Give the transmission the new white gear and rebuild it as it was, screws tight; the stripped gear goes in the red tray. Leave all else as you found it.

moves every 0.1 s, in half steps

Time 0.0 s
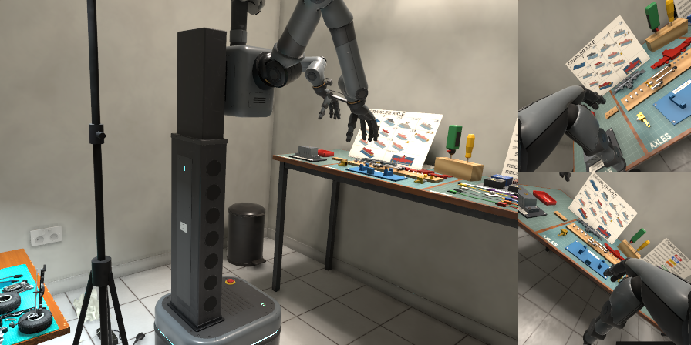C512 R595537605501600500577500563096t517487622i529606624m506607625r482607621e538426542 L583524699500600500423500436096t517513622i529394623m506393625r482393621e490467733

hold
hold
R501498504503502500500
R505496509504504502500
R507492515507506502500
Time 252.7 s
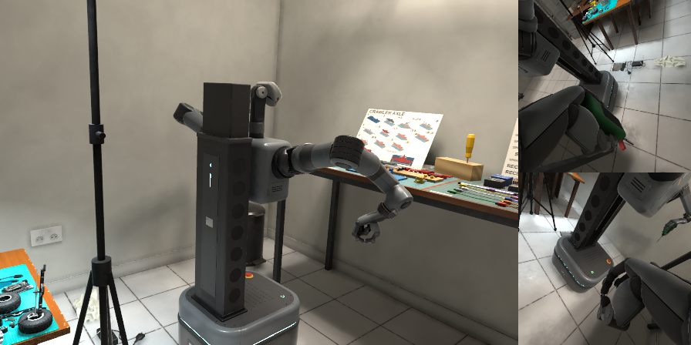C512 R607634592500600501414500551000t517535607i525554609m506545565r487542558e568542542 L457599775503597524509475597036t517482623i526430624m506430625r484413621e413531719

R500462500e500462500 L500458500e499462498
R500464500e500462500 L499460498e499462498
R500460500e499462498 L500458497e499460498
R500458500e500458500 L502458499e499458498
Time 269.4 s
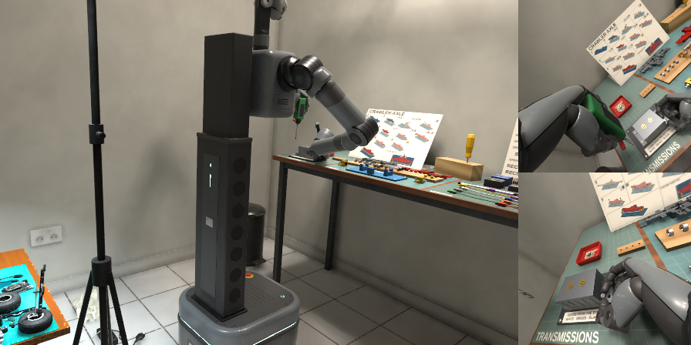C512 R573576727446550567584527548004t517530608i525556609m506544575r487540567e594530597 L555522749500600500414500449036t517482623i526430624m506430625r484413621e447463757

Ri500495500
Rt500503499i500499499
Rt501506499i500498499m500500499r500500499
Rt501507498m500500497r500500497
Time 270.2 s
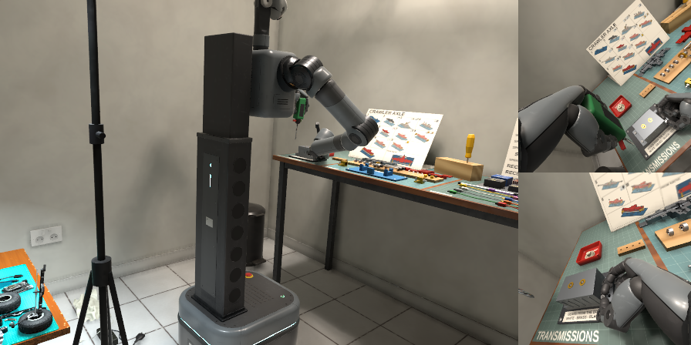C512 R572576727446550567584527548000t517532608i524552608m506544570r487540563e594530597 L555522749500600500414500449036t517482623i526430624m506430625r484413621e447463757

Rm500500497r500500497
hold
Rm500500497r500501498
R501498502
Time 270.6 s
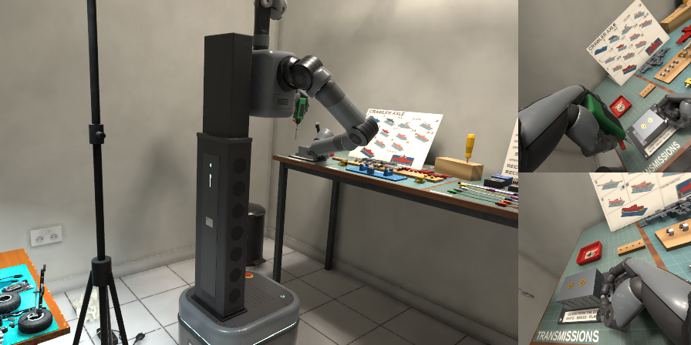C512 R572576727445550567584527548000t517532608i524552608m506544566r487541559e594530597 L555522749500600500414500449036t517482623i526430624m506430625r484413621e447463757

R503496500499502498500
R506496501r500501499
R507496502
hold
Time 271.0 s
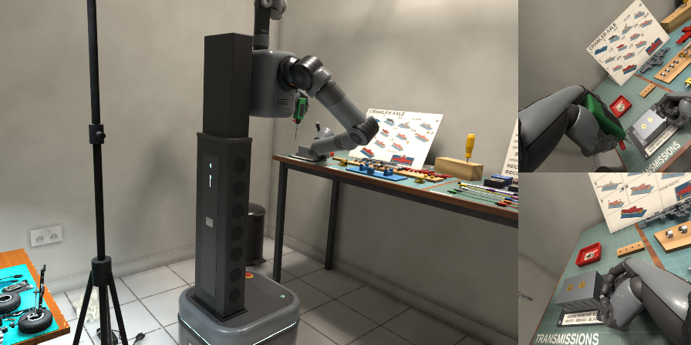C512 R573575728446551567584527547000t517533608i524552609m506544565r487542558e595529597 L555522750500600500414500449036t517482623i526430624m506430625r484413621e447463757

Rt500503499m500500501r500500501
Rm500500502r500499502
hold
R500500497m500500502r500500502
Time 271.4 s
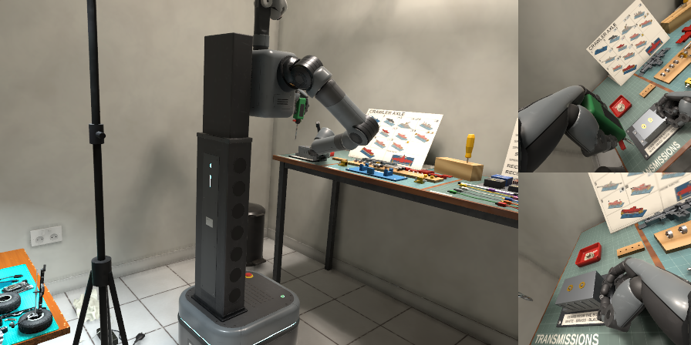C512 R573575728446551567584527547000t516534608i524552609m506544567r487541560e595529597 L555522749500600500414500449036t517482623i526430624m506430625r484413621e447463757

R502502496497498505500
R505502496493498508500
R505500496490500510500
R505500496492500512500
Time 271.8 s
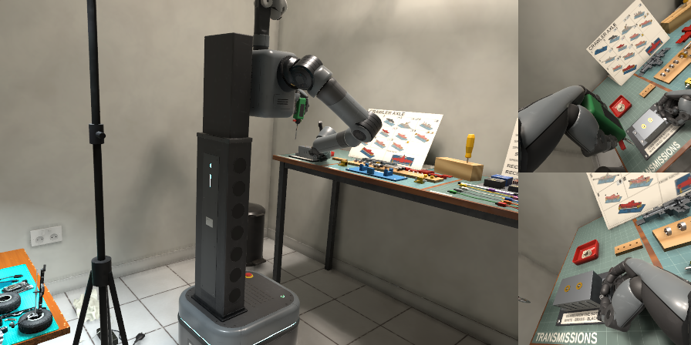C512 R574575727443550565582534546000t516534608i524552609m506544568r487542561e597526598 L555522749500600500414500449036t517482623i526430624m506430625r484413621e447463757

hold
hold
R499500498
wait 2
R500500500
hold
R500502500
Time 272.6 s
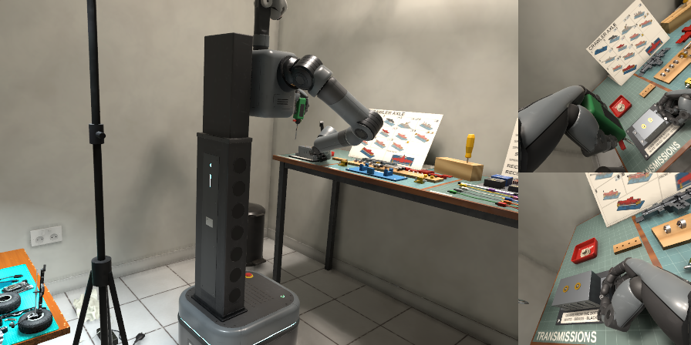C512 R574576726442550564581536546000t516534608i524552609m506544568r487542561e598525598 L555522749500600500414500449036t517482623i526430624m506430625r484413621e447463757

R498504501
hold
R500502500
hold
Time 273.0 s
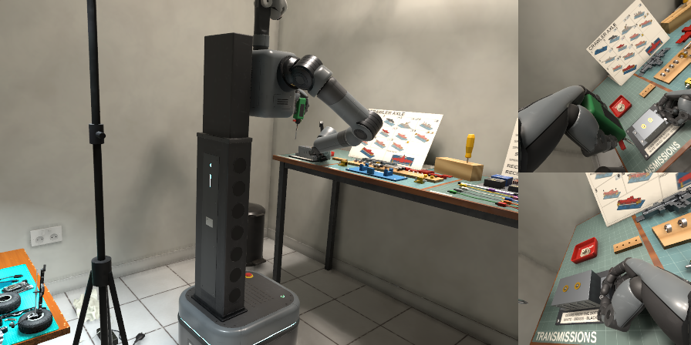C512 R574576727442550564581536546000t516534608i524552608m506544568r487542561e598525598 L555522749500600500414500449036t517482623i526430624m506430625r484413621e447463757

hold
hold
Rt502503499
R500500500
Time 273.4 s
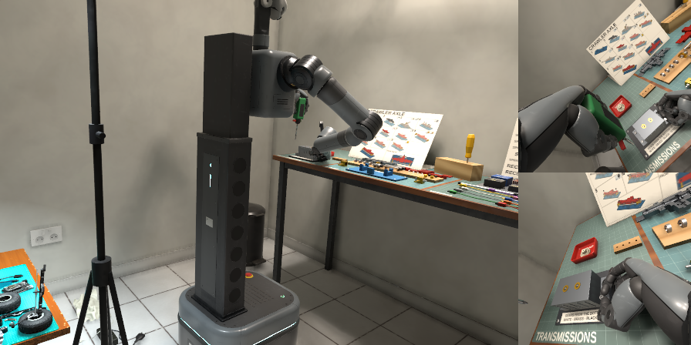C512 R574576727442550564581536546000t516534608i524552608m506544568r487542561e598525598 L555522749500600500414500449036t517482623i526430624m506430625r484413621e447463757

Rt502504498i500497498m500500499r500500499
Ri500496498m500500498r500500498
R497500500t501503499i500497499
Ri500498499m500500501r500499500
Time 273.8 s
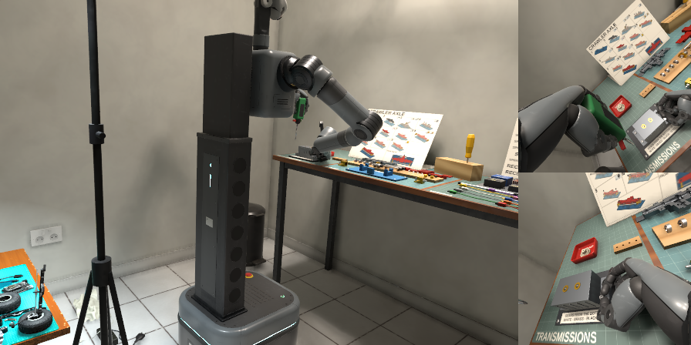C512 R574576727442550564581536546000t517533608i524552609m506544567r487542559e598525598 L555522749500600500414500449036t517482623i526430624m506430625r484413621e447463757

Rr500500501
hold
R500502500r500500501
hold
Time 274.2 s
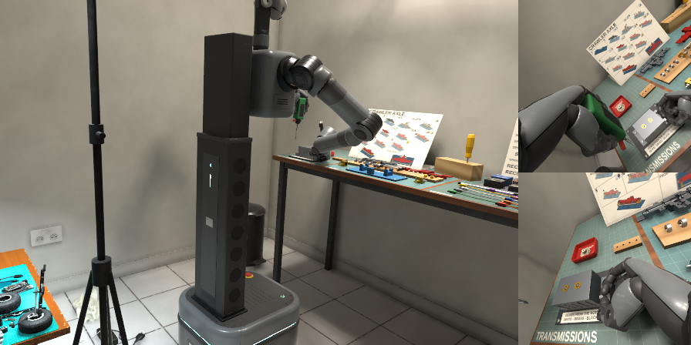C512 R574576727442550564581536546000t517533608i524551608m506544568r487541560e598525598 L555522749500600500414500449036t517482623i526430624m506430625r484413621e447463757

hold
R500504500
hold
Rt502504498i500497498
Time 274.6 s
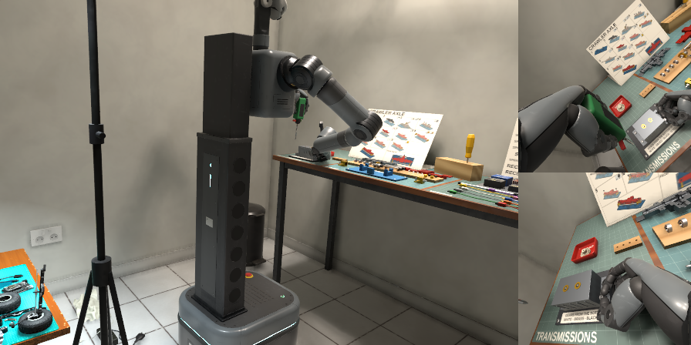C512 R574576727442550564581536546000t517533608i524551608m506544568r487541561e598526598 L555522749500600500414500449036t517482623i526430624m506430625r484413621e447463757

Rm500500499r500500499
Rm500500498r500501498
Rt501505498
Rm500500498
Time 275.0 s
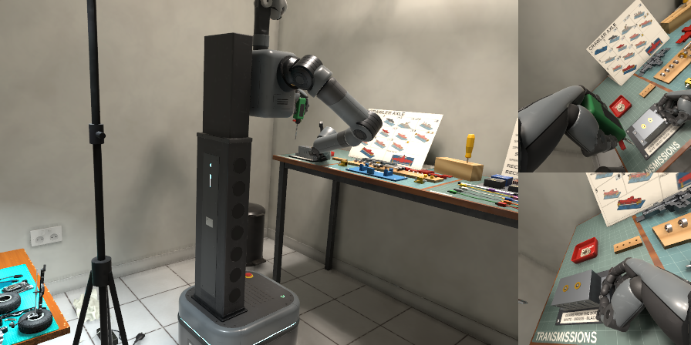C512 R574577727442550564581536546000t518533608i524551608m506544567r487542559e598526598 L555522749500600500414500449036t517482623i526430624m506430625r484413621e447463757

Rr500500499
R500502500
hold
hold
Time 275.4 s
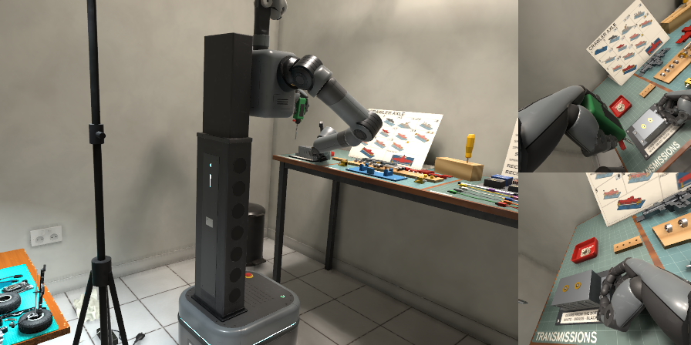C512 R574576727442550564581536546000t517533608i524551608m506544565r487542558e598526599 L555522749500600500414500449036t517482623i526430624m506430625r484413621e447463757

R503502500
hold
hold
R501502502
